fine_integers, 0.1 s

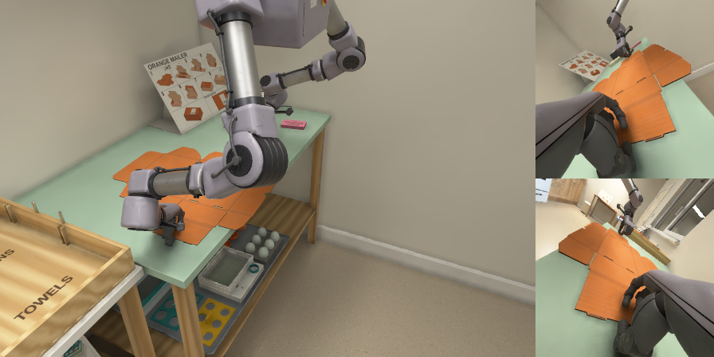R 191 -262 741, 6 15 -99, 32 93 16, 10, tips 15 28 108, 22 63 109, 5 44 74, -11 40 66, -27 37 60. L 202 276 741, 5 -16 -99, -28 94 -17, 11, tips 15 -28 109, 22 -64 109, 5 -44 75, -11 -40 66, -27 -38 59. Base. Camera -334 928 1430, 32 -78 -53, -93 -37 -1
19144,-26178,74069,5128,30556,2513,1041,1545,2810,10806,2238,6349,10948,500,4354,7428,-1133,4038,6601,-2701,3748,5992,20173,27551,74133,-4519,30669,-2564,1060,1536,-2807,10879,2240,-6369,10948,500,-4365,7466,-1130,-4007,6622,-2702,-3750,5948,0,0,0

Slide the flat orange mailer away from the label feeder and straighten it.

16335,-25532,73978,6034,30337,2646,0,1869,3779,10479,2230,6347,10905,500,4356,7499,-1125,4046,6601,-2702,3750,6044,20383,27444,74033,-3677,30879,-2693,0,1597,-3121,10889,2232,-6375,10923,500,-4369,7472,-1132,-4014,6657,-2703,-3752,6021,4,0,2
